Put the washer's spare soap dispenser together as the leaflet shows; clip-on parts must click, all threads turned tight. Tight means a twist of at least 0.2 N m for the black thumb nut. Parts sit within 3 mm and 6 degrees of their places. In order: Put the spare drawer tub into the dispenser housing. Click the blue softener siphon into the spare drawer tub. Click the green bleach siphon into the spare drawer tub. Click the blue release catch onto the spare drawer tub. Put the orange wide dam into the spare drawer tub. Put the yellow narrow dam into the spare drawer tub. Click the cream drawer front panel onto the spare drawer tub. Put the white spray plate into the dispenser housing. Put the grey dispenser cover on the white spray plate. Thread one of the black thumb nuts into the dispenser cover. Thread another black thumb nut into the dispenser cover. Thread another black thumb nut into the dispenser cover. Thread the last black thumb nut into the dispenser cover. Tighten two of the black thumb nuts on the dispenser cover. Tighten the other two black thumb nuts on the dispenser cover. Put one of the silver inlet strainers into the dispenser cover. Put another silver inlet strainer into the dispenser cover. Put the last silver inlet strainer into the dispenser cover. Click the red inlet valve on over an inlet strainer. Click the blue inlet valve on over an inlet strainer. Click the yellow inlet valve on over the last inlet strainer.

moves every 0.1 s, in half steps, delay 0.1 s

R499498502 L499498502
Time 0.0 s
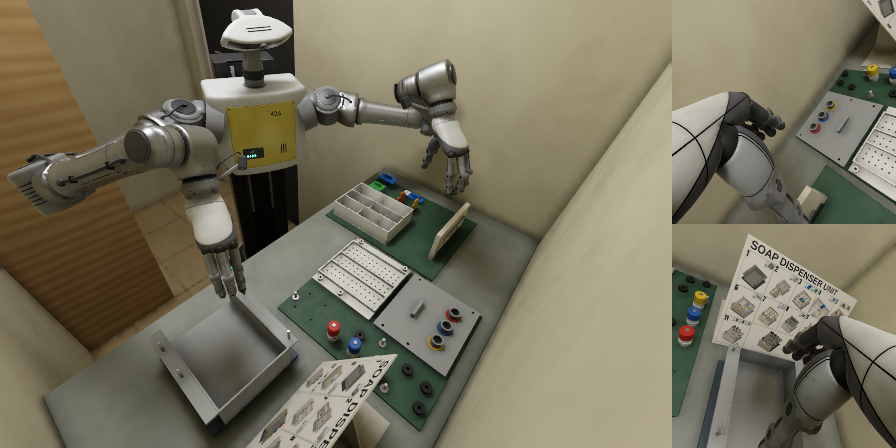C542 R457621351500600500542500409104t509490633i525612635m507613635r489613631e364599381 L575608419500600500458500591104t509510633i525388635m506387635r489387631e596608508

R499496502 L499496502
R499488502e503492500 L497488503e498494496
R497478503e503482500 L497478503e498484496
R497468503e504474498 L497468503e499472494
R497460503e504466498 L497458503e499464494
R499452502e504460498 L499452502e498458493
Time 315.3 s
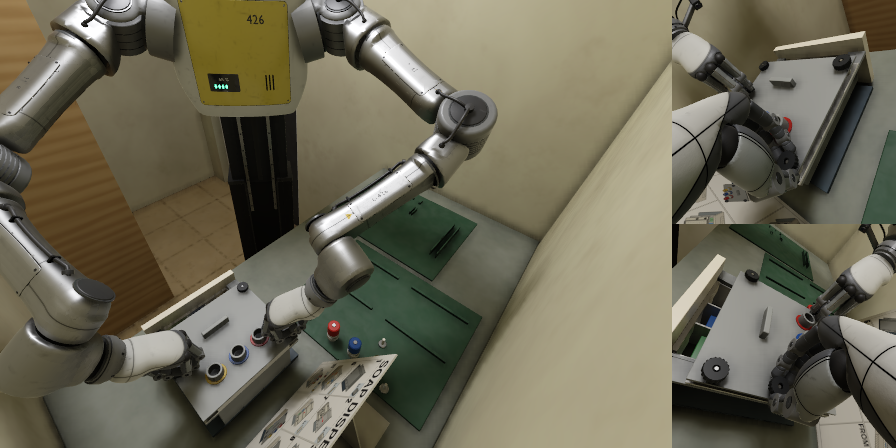C542 R436653312499600500592501539018t516534634i526567636m507567635r489545563e357573360 L487654334501600499600499510018t516466634i526432635m507432635r489456564e564563390

R495498502498586499500t501515495r500501498 L500496500502590501500t500486496
R496500505498588499500t501515495e445532547 L498496499502592501500t500486495m500509496r500499498
R498498506497590497500t501515495r500501499e458570563 L498496499503592499500t500487496i499508497
R498498506496594499500t501515495 L497496501501594498500t500487496r500498499
R500498504496598499500t501515495 L497496501501600498500t500486496e386498455
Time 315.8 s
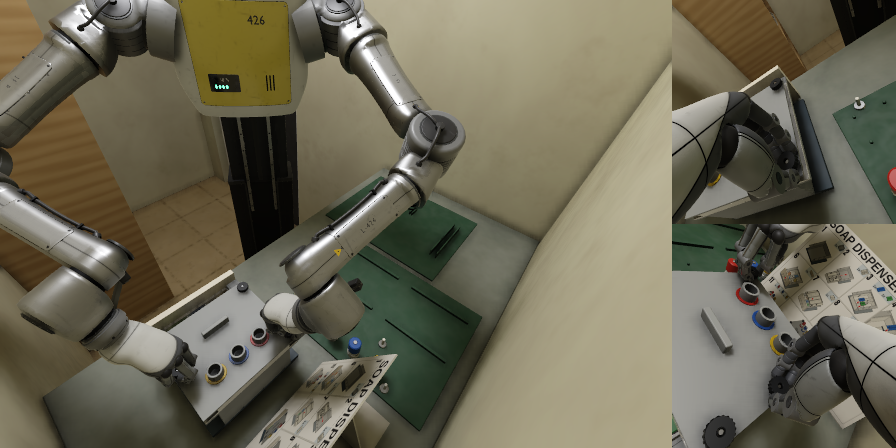C542 R436653312499600501592501460017t516534634i526568636m507568635r489546560e344584373 L487654334499600499575500434018t516466634i526432635m507432635r489455561e544568380

R500498504496606500500t501515495 L497496501501606498500t500486496e379490457
R500498504496612500500t501515495 L497496501501612496500t500486496i498507498e382486466
R500496504497604501500t501515495 L499496502500602496500t500486496
R500496504497586501500t501516495 L499496502499584497500t500486496
R501496503497552503500t501515495 L499496502501552498500t500486496
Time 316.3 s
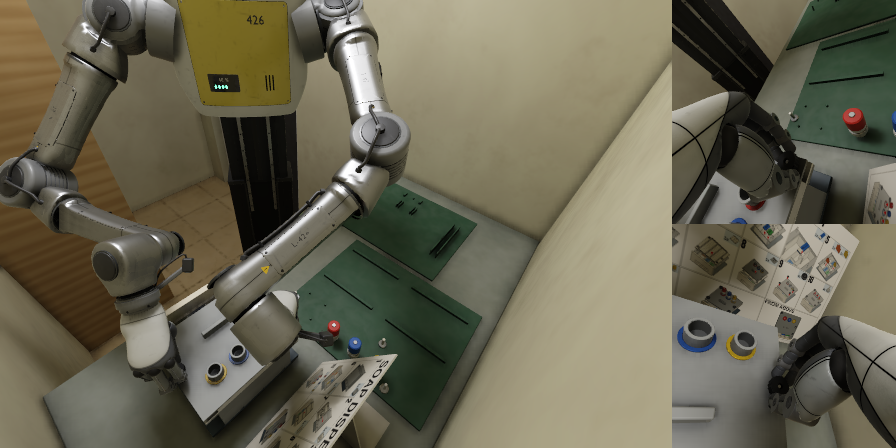C542 R436653313502600501522501403018t516534634i526567636m507567635r489546560e358608388 L487654334499600500492500400018t516466634i525432635m507432635r489453560e523565373

Rt501515495 L499496502501522498500t500486496m499510496
Rt501514496m500494497 L499496502499506497500t500486496
R499496504499500502500t501511497i498491497m500495498 Lt500486496
Rt501513497 Lt500487496
Rt501512497 L499496504t500489497i499507498m500508497
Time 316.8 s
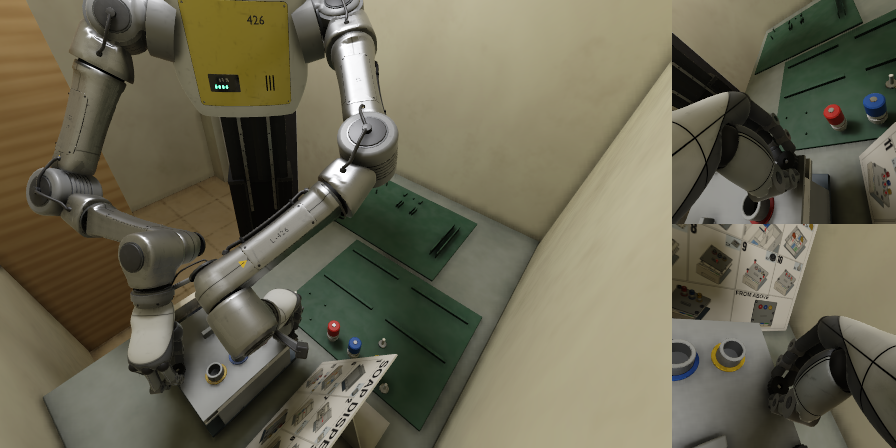C542 R436653313500600500507500400018t516533634i526567636m507567635r489546560e360610389 L486654333500600500476500403018t516466634i525431635m506432635r489453560e521565373

Rt500505499i499496499m500498499 Lt500495499i500503499m500504499e488496497
Rt500499500i501500500m500500499 L499496502500498500500t500500499i500499500m500499500
R499496502500476500500i500501500m500501500 L499496502500476500500t500501500
R499498502500446500500t500499500 L499496502500448500500i500499500
R499498502500416500500i499501500m500501500 L503498503500418500500t500501500m500499500e541506510
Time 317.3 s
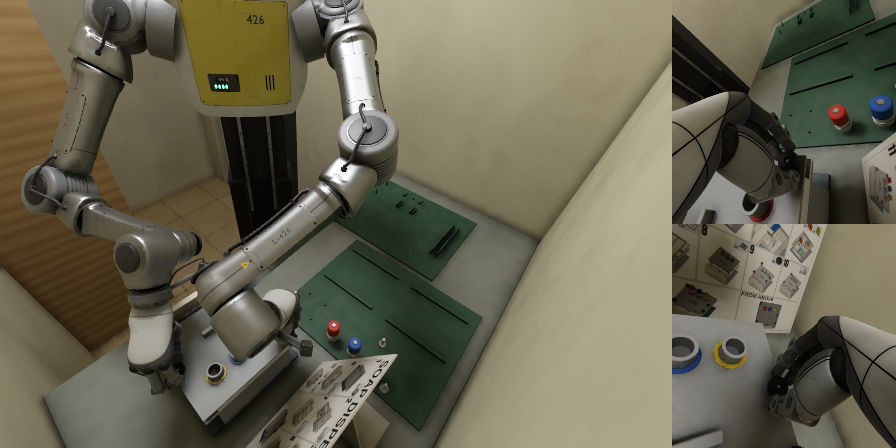C542 R436653313500600500525500403021t515531634i526569636m507569635r489546560e356607387 L486653333501600500494500400022t516467634i526429635m507430635r489453560e522565373

R499498502500394500500t500498500i500502500m500502500 L503500503499396502500t500502500i499498500m500498500
R501496503500388500500t499494500i500506499m500506500r500499502 L506498502499388502500t499505500i499495500m500495500r500501502
R501496503503392499500i499507499m500506500r500499506 L507496505499392502500t499505500r500502506e599502533
R500496500503398499500t500497500i499505499m500504500r500498508 L507496505499398502500i500498500m500497500r500503507e596494535
R497494497503404499500i500501500m500501500r500498507e527404425 L504498506499404502500r500502507e592494540
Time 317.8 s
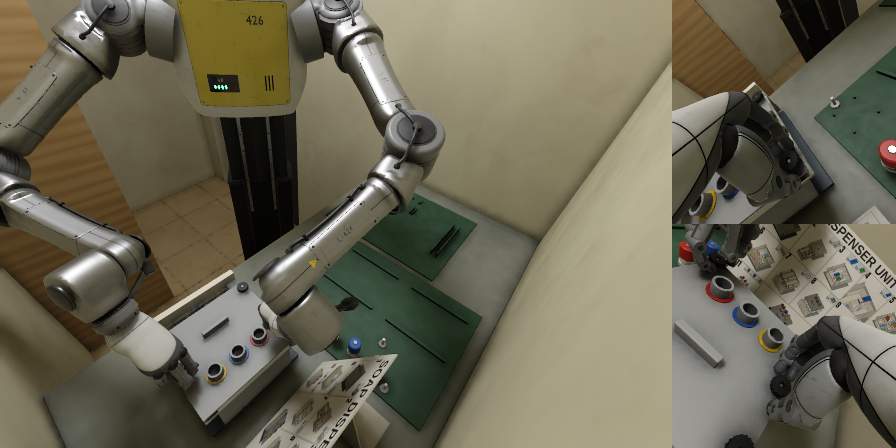C542 R436654312498600500594502465034t515526634i525577635m507575635r489545566e344579370 L487654333502600500578499437032t515473634i525424635m507425635r489456566e546565380

R497494497503408499500i500498500r500499505 L502498505499408504500r500501505
R502494501503412497500 L502498505497412503500
R505492504503416497500 L502498505497416501500e559472530
R505494504503418499500 L500498504497420501500e539450511
R503496503502426501500 L500498504497428503500m500498500e529464509
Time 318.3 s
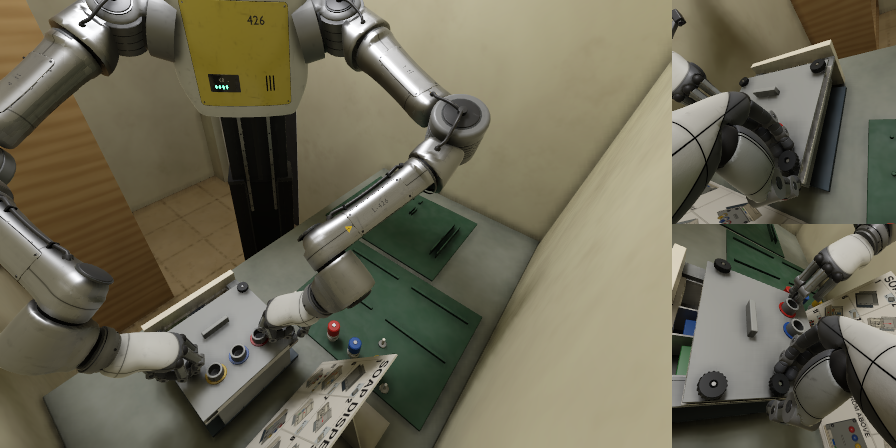C542 R435653312500600499591500541033t515526634i525575635m507575635r489544571e359572359 L487654333502600501599498512032t515473634i525425635m507425635r489457571e563557388

R504496501502434501500 L497498507497436503500e533512530
R504496501502438501500 L494498510499442504500e534574554
R503496503501436503500 L498500510497438501500e530610572
R502498505499416502500 L499502508498418499500e511642588
R503496503499394502500 L499500504496396500500e479662593
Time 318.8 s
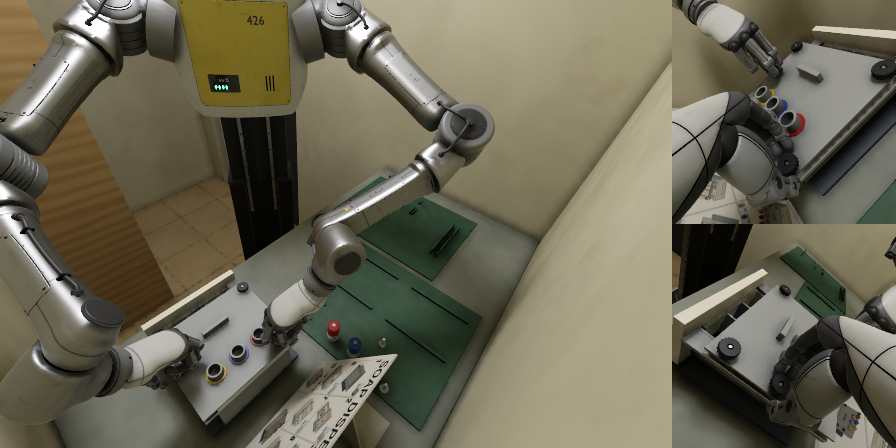C542 R436654311501600499548500588033t515526634i525575635m507575635r489544571e379571353 L486653334501600502573498568033t515473634i525425635m507424635r489457571e571576403

R505496504501382503500 L501500503496382500500
R505496504500382504500 L501498503496382499500
R502496505500400504500 L497498503497398497500
R498496506499422504500 L495498502497420497500
R497498503499454502500e528492500 L495500502498456495500
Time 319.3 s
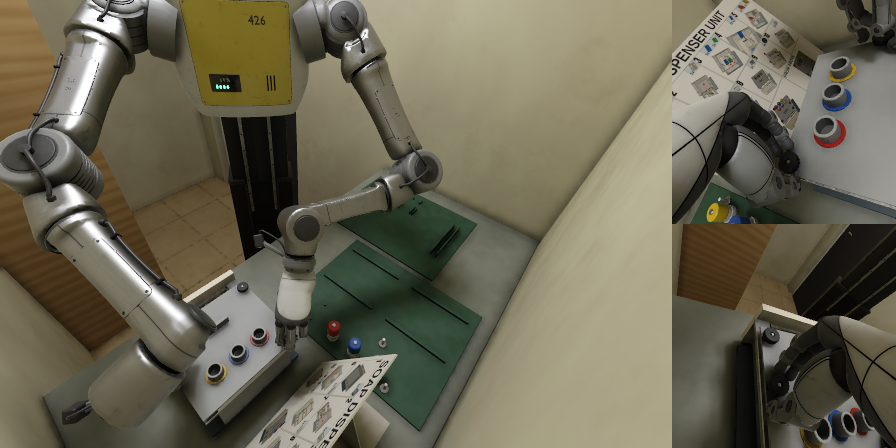C542 R437653312501600500459500591033t515526634i525575635m507575635r489544571e399570351 L487653334498600501488499599033t515473634i525425635m507424635r489457571e554605415

R499498504 L497498503498484495500
hold
L501500503
hold
hold
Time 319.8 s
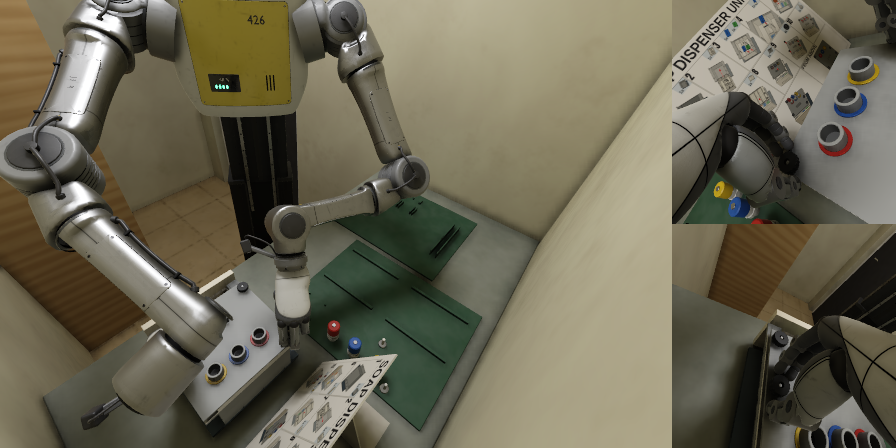C542 R437653312500600500452500588033t515526634i525575635m507575635r489544571e400569351 L487654334500600500481500598033t515473634i525425635m507424635r489457571e551607415

hold
L497498503
hold
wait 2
Rt501503500i500497500m500496500 L502498501t500498500i500503500m500503500
R498498506t501505500i500495500m500495500 Lt501497500i500505500m500505500
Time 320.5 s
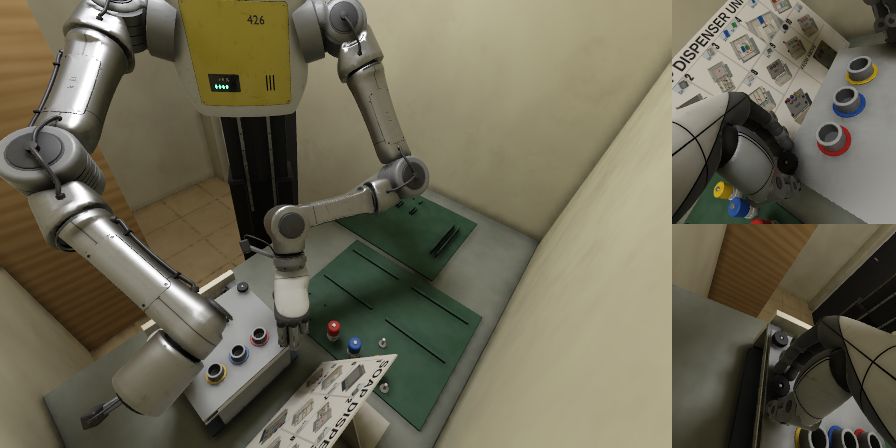C542 R437653312500600500452500588033t515526634i525575635m507575635r489544571e400569351 L486654334500600500481500598033t515473634i525425635m507424635r489457571e551607415

Ri500495500m500495500 Lm500505500
R499498504t501504500i500495500m500495500 Lt500497501i500505500m500505500
Rt501503500i500495500m500495500 Li500505500m500505500
R499498502500504500500t501503500i500500499m500500499 L499498502502506501500t501497500i500505500m500505500
R499498502500528500500t500502500i500497499m500497499 L499498502502530501500t501495500i500499500m500499500
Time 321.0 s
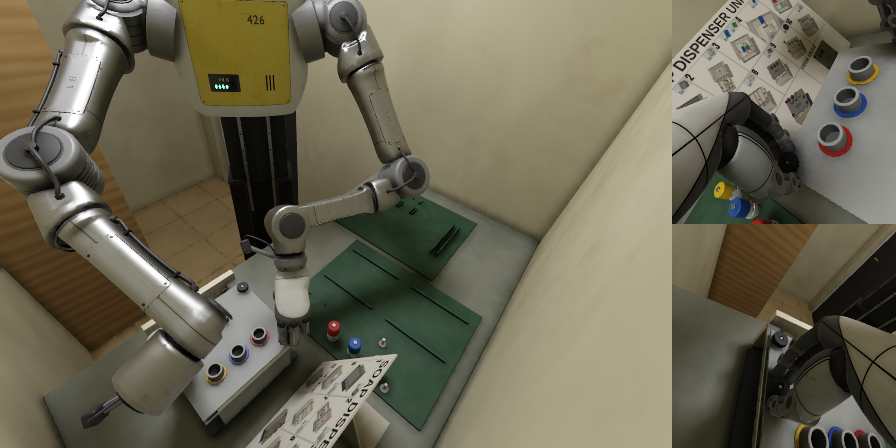C542 R436653312500600500452500588021t515532634i526569636m507569636r489544571e400569351 L487653334500600500481500598022t515469635i525431636m507431636r489457571e552607415

R499498502498558499500t500508498i499494499m500494498r500500499 L499498502500558500500t500498499i500502499m500501499e557456492
R497498503498588499500t501513496i499490498m500490497r500500497 L501498503500588500500t501493498i499506498m500505498
R497498503498608499500t501515495i498490497m499490496 L501498503499608502500t501487496i499509498m500509497r500500497e582398468
R497498501501618498500t501516495i498490497m499490496r500500497 L499498502501618503500t501483495i499510497m500510496
R496498500501616498500t501516495r500500497e393510516 L499498502503616503500t501484495r500500497
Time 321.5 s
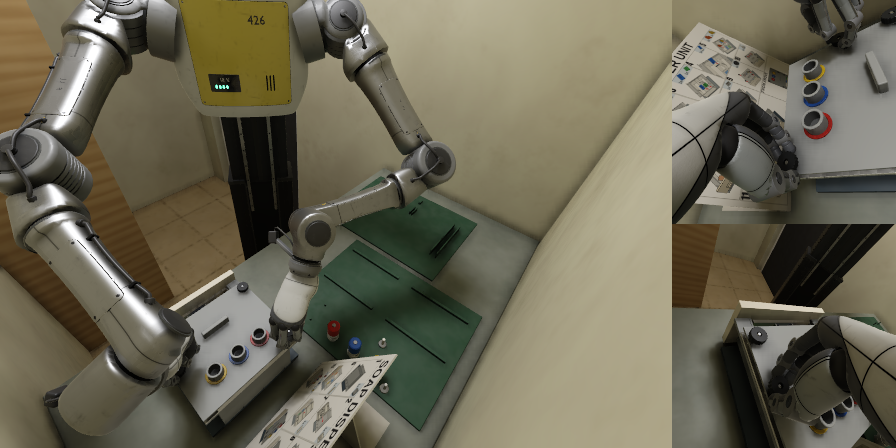C542 R436653312499600499520501598018t516534634i526568636m507567635r489544568e386571352 L487654334502600500550499587018t516467634i526433635m507433635r489457569e569586408

R495496502499598497500t501516495r500500497 L501496503502598505500t501484495r500500497
R495496502500576496500t501516495m500492497r500501497 L502496501500576504500t501483495i499507498m499508497r500500497
R497496503500566496500t501516495r500501497e429506522 L504496500502564501500t501483495r500499497e460402426
R497498503499568497500t501516495r500501497 L504496500501566498500t501483495r500499497e459462452
R497498501498576499500t501516495r500501497 L500496500500574500500t501484495i498509497r500499497e459534479
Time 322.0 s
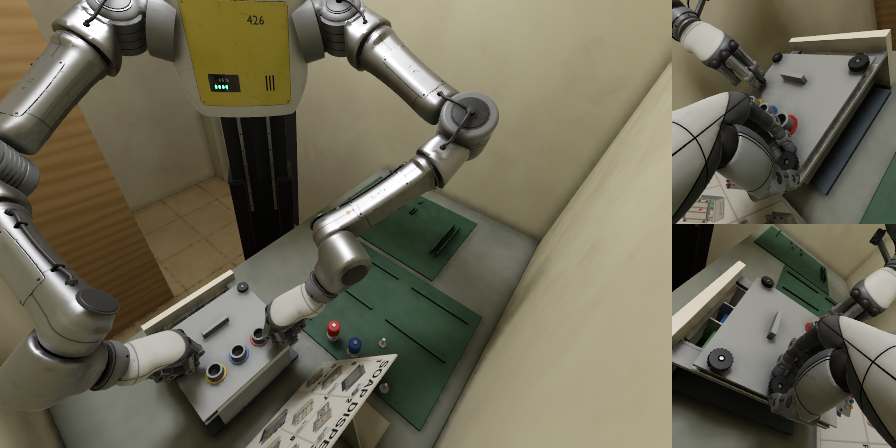C542 R436653312499600500583501555018t516534634i526568636m507567635r489545563e362573358 L487654334501600500596499527017t516466634i527433635m506433635r489456564e566558390

R497498501498584499500t501516495 L500496500502582501500t501485495m500508497r500499497e449562487
R497498503498586499500t501516495r500501499 L500496500504588501500t501485495
R497498503496588499500t501516495e440522543 L498496499502590501500t501485496r500499499
R496498505497592497500t501516495e451558558 L498496499500592500500t501485495r500499499
R498498506497594497500t501516495i498489497 L497496501501594498500t501485495
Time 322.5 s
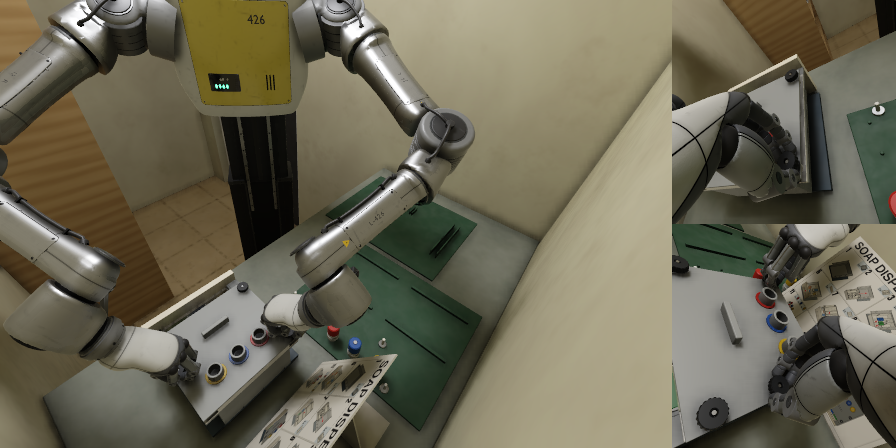C542 R436654312498600501598502481017t516534634i526568636m507567635r489546560e345577368 L487654334500600499588500452017t516466634i526433635m506433635r489454561e550568383

R500498504496598499500t501515496 L497496501501598498500t500485495
R500498504496604499500t501515496 L497496501501604498500t500485495e382494456
R500498504496612499500t501516495 L497496501501612498500t500485496e381482459
R501496503496608500500t501516495i498490497 L497496501500608496500t500485496
R501496503497592503500t501516495 L497496501500592496500t500485496
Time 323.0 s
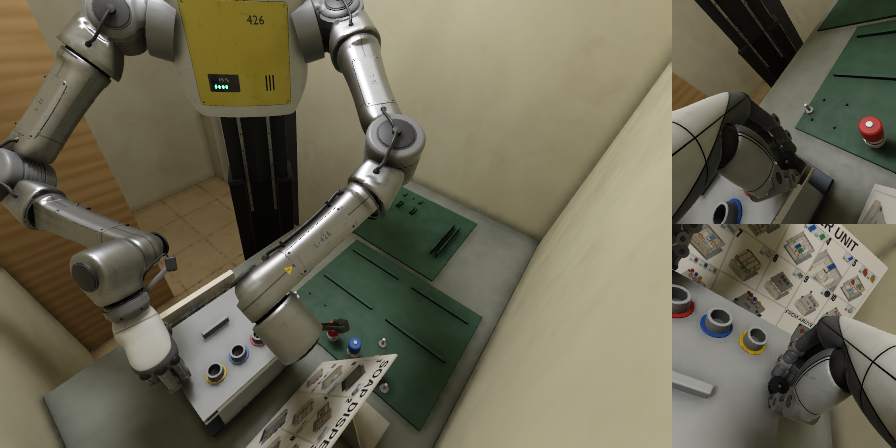C542 R436654313501600501543501410017t516534634i526568636m507567635r489546560e353604386 L487654334499600500513500401017t516466634i526433635m506433635r489454560e525566374

R501496503497562503500t501516495 L497496501501562498500t500485495
R501496503497528503500t501516495 L497496501501530498500t500485495
R501496503499508502500t501517495 Lt500485495
Rt501517495 Lt500485495i498510497
Rt501517495 Lt500485495
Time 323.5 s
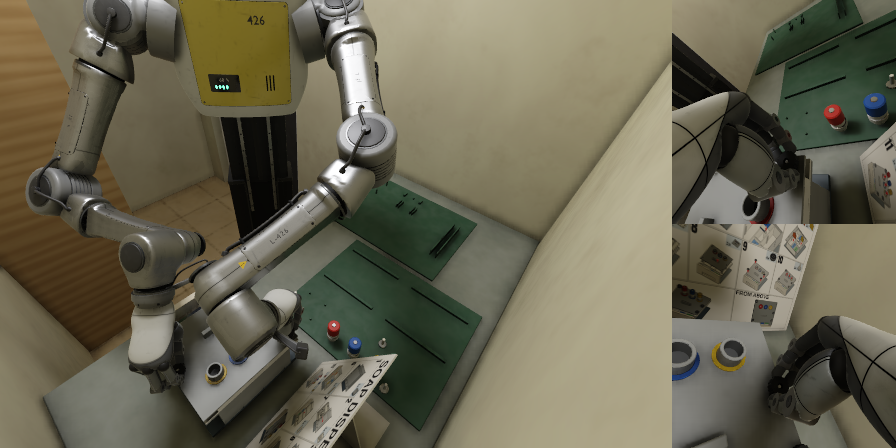C542 R436654313500600500506500400017t516534634i526567636m507567635r489546560e361610388 L486654334500600501475501403017t516466634i526432635m506433635r489454560e520566373

Rt500509498i499495499m500496499 Lt500493498i499505498m500505498
Rt500501500i500499500m500499500 Lt500501500i500501500m500501500
R499498502500484500500t500499500i500501500m500501500 L499496504497484501500i500499500m500499500e499496497
R499498502500456500500 L499496502497456501500
R499498502500426500500t500500499i500501499m500501499 L501498503500426500500t500501500m500499500
R499498502500400500500t500500499i500501500m500501500 L501500503500402500500i500500499e558510516
